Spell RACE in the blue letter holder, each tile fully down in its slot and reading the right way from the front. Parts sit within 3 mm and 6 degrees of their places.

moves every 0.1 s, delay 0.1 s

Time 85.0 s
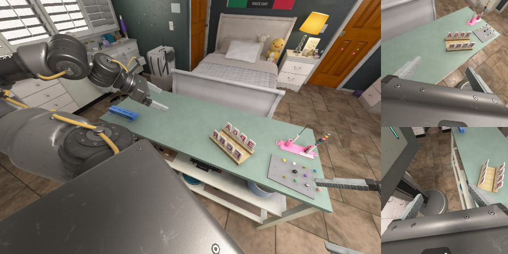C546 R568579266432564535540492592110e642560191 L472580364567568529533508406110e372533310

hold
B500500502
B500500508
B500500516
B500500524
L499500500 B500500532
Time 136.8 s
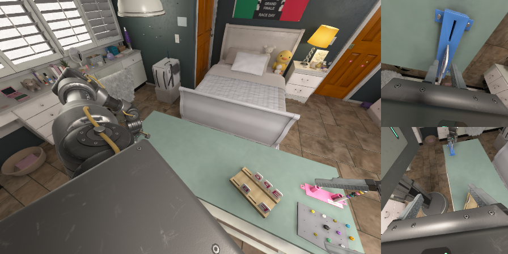C546 R568579266432564535539492592110e642560191 L406675382471595513459500409030e397557352

L533474498499502498500
L546484497498503497500
L553494496498504496500
L557499495498504496500
L556501494497503496500
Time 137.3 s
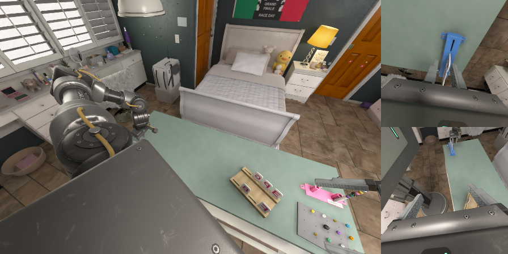C546 R567579266432564535540492592110e642560191 L428665381477596512454500411030e403558357

L555501492497503495500
L555501491497504495500
L554501490497504496500
L554501490497504496500
L554501489498504495500
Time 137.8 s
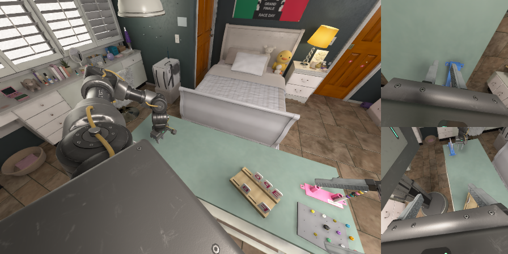C546 R568579266432564535540492592110e642560191 L461666376486599508448500415030e421563367

L554501488498504495500
L553501487497503496500
L553501486497503496500
L553500485497504496500e541505509
L553500484497504496500e542502508
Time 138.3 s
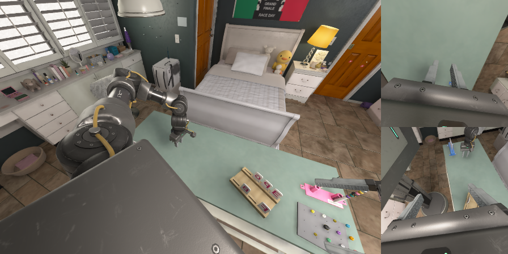C546 R568579266432564535540492592110e642560191 L487667370493600504443500418030e442567374

L553501483497504495500
L552501483497504495500
L552500481497504496500
L552500480497504496500
L552501479496504496500
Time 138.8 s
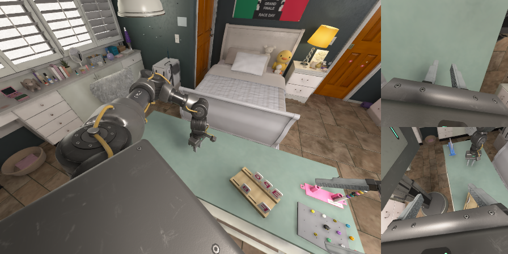C546 R568579266432564535539492592110e643560191 L516667360501600499437500423030e465570375

L551501479496503496500
L550500478497503496500
L550500477497504496500
L549501476497504496500
L549500475497504496500
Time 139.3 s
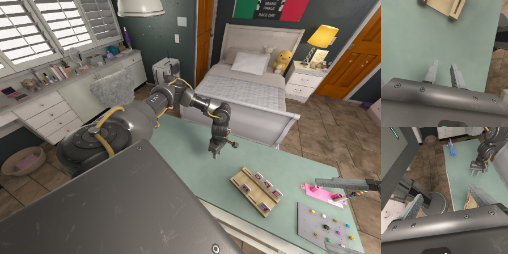C546 R567579266432564535539492592110e642560191 L546667347509599491431500428030e487574370

L549500474496504496500
L549501474496504496500
L548501473497503496500
L546500472497503496500
L547500471496504496500
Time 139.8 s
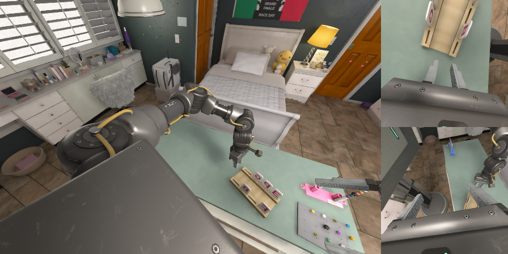C546 R567579266432564535539492592110e642560191 L570668334514598485427500432030e508578360

L547500470496504496500
L545500470497504496500
L545500469496504496500
L545501468496503497500
L544502467496503497500
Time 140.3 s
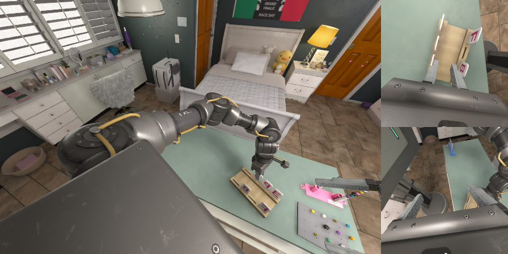C546 R567579266432564535539492592110e642560191 L595668318519595476422500438030e528579342

L539503470497503497500
L533505474498502497500
L522507483499501498500
L511508492
L504505498
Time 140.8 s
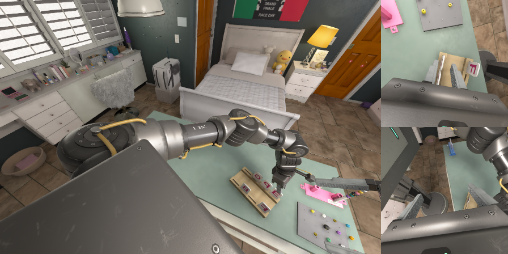C546 R567579266432564535539492592110e642560192 L612671305521593471419500441030e541581323

L501501500
hold
hold
L500505500
L500512500
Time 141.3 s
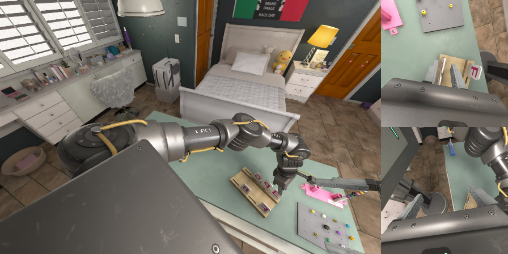C546 R567579266432564535539492592110e642560191 L613672304521593471419500441030e541582321

L500519500
L500523500
L500521500
L500516500500500500470e502509483
L500509500
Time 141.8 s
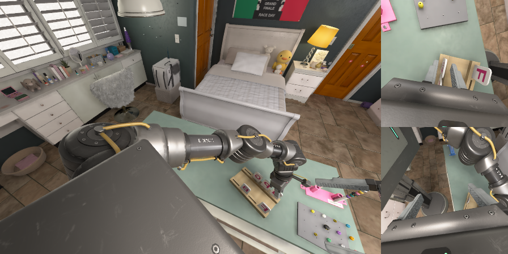C546 R567579266432564535539492592110e642560191 L613683305521593471419500441030e543588311

L499505500
L500502501
hold
hold
hold
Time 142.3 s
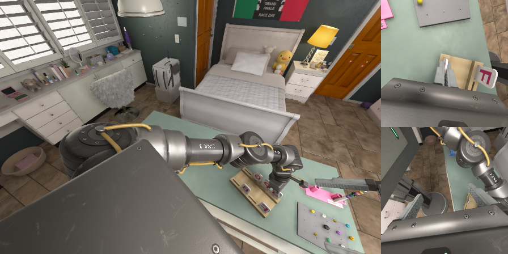C546 R567579266432564535539492592110e642560191 L613684305521593471419500441003e543589309

hold
L500494500
L499486500
L499472501
L499460501500499500500
L495453504500498500500
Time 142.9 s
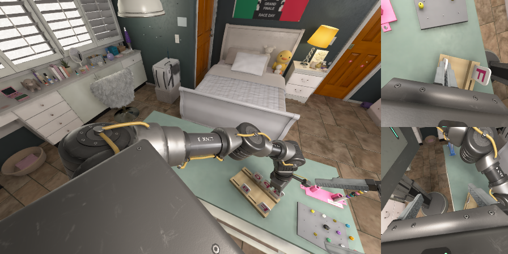C546 R567579266432564535540492592110e642560191 L613673305522593472420500440003e541581322

L488452509500497500500
L476462519499497500500
L464475528499497500500
L457489532499497501500
L454496533499496501500
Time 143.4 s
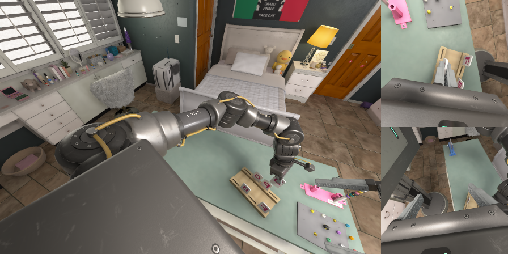C546 R568579266432564535540492592110e642560191 L599656316524593473423501436003e526572348

L453499533499496501500
L453500532500497500500
L453500530500497500500
L451500530500496501500e452495527
L451500528500496501500
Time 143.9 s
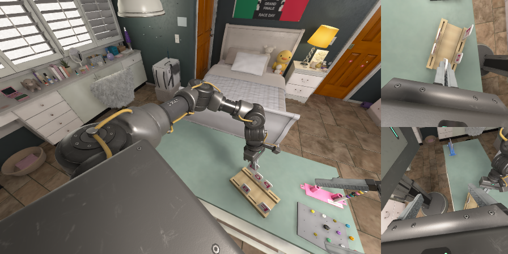C546 R568579266432564535540492592110e642560191 L573655333525593475428500430003e500571366

L451500528500496500500
L451500526499497500500
L451499525499497500500
L449500524500497501500
L449500524500496501500
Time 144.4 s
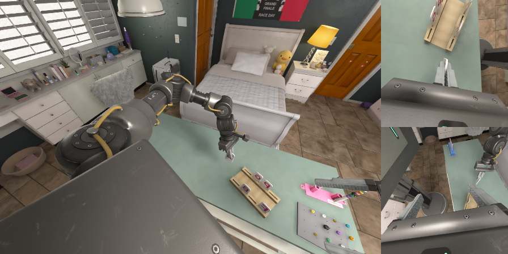C546 R568580266432564535539492592110e642560191 L549655345527593476433500426003e471569374

L448500523500496500500
L448499522500497500500
L448499520500497500500
L448500519500496500500
L448500518500496501500
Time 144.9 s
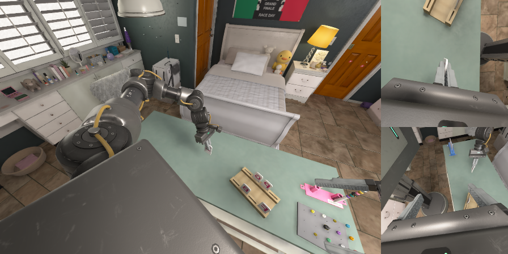C546 R568580266432564535539492592110e642560191 L520655357529593478438501422003e441566373

L448500517500497501500
L446499516500497500500
L446499515500496500500
L446500514500496500500
L446500513500496500500
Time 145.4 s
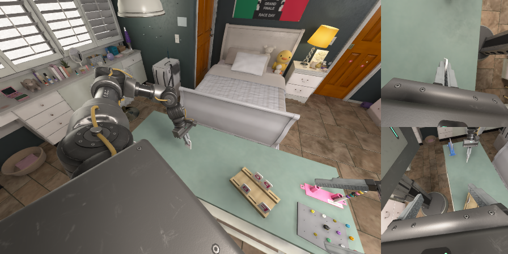C546 R568580266432564535539492592110e642560191 L491655366530593480444500417003e415561365

L445500512500497500500
L445500511500497501500
L445499510500496501500
L446499508500496500500
L445500507500496500500e473491476
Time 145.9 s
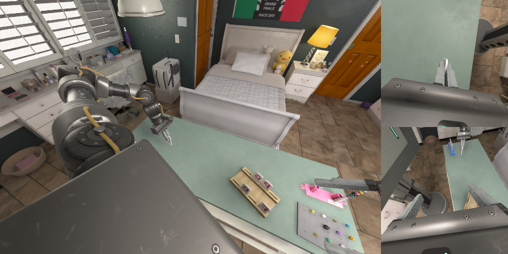C546 R568580266432564535539492592110e642560191 L461655372531593482449500414003e397555352

L444500506500496500500e477493476
L445501505500497500500e480494478
L446505505500497500500
L449515504500496501500
L457524503500496501500
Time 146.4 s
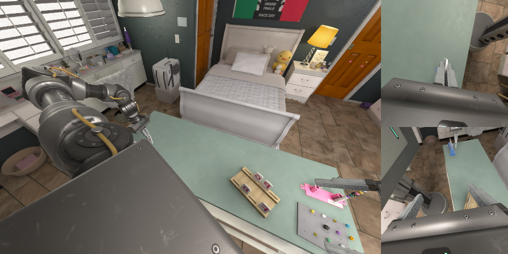C546 R568579266432564535540492592110e643560191 L431656375533593484455500411003e387551342

L473534501
L488538501500498500500
L497531501
L500519500
L500508499
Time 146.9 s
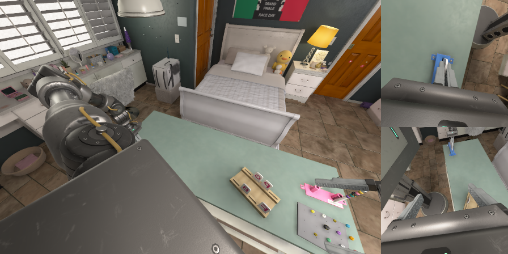C546 R568579266432564535540492592110e642560191 L421673375533593485459500409003e393556348

hold
hold
hold
L501504501
L501508501
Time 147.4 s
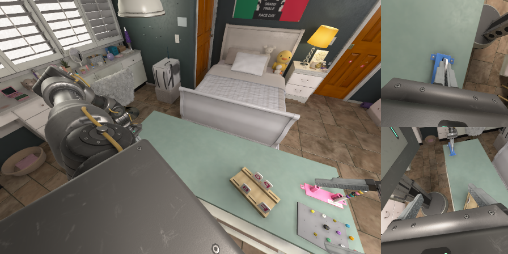C546 R568579266432564535539492592110e643560191 L421674376533593485459500409003e394556349

L501508500
L500506500
L500506499
L500506499
L500504500
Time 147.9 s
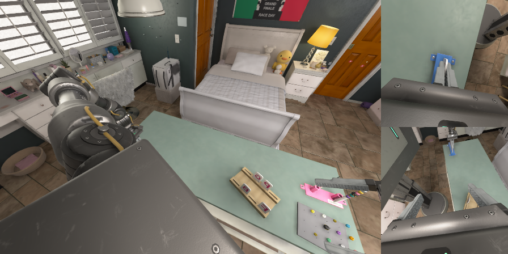C546 R568579266432564535539492592110e642560191 L421678376533593485459500409003e396558351

hold
hold
hold
L500504500
L500509500
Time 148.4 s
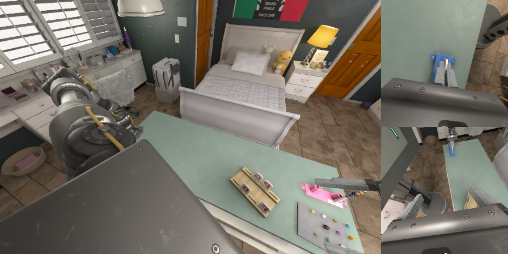C546 R568579266432564535539492592110e642560191 L421679376533593485459500409003e397559352

L500509500
L500506500500500501527
hold
hold
hold
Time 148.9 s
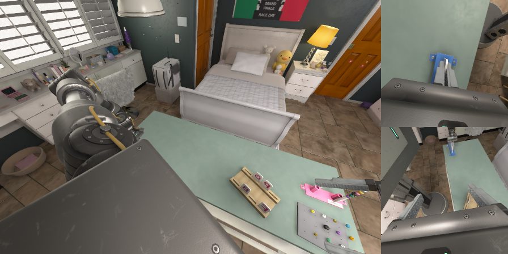C546 R568579266432564535539492592110e642560191 L421682376532593485459500409017e399560353

hold
hold
hold
hold
L500494499
L500486500
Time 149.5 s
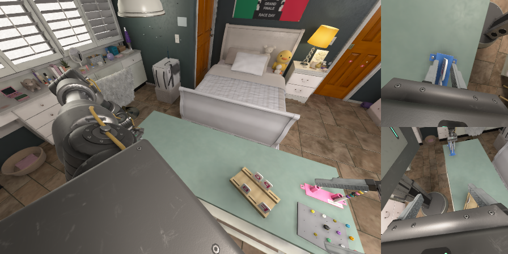C546 R568579266432564535539492592110e642560191 L421682375532593485459500409030e398560353

L500473500
Re500500499 L500462498e480479481
L502458494
L504460490
L505472489
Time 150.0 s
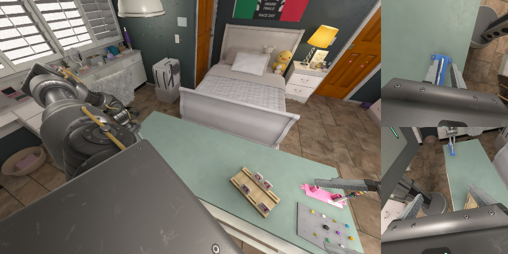C546 R568580266432564535539492592110e642561191 L422663373532594486459500409030e388550343

L504485491
L503494496
L501498499
hold
hold
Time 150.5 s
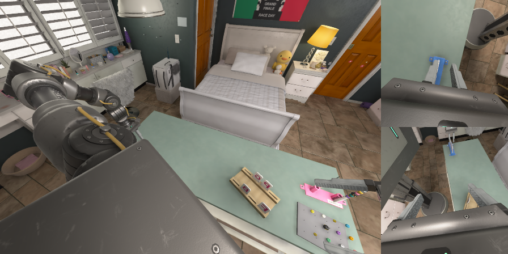C546 R568580266432564535539492592110e642560191 L423659371532593485459500409030e386548340

hold
hold
hold
hold
hold
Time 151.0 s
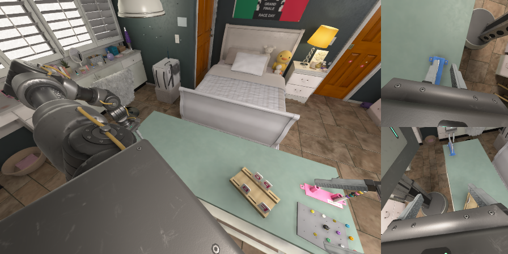C546 R568580266432564535539492592110e642560191 L423659371532593485459500409030e386548340

hold
hold
hold
hold
hold
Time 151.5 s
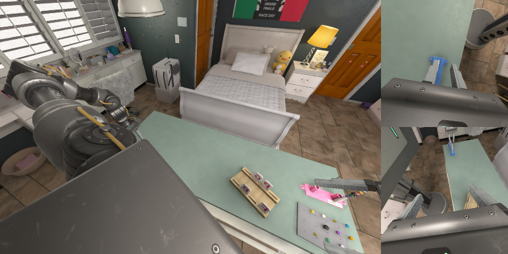C546 R568580266432564535540492592110e642560191 L423659371532593485459500409030e386548340

done
